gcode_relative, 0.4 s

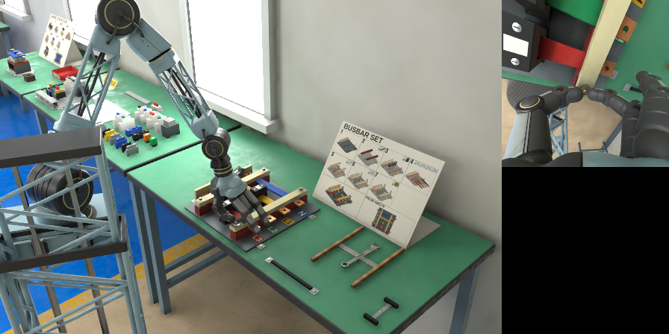R 100 -498 73, -15 -14 -98, -70 -68 21, 6, tips 0 -16 158, 30 97 175, 0 13 161, -30 102 173. Base. Camera -1273 -256 1066, 85 -18 -49, -23 -97 -4

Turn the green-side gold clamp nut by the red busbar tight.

G91 G1 X-0.1 Y0.1 Z-0.1 A0.2 B0.0 C-37.3 S0.0
M100 (ring) 0.0 -1.4 0.7
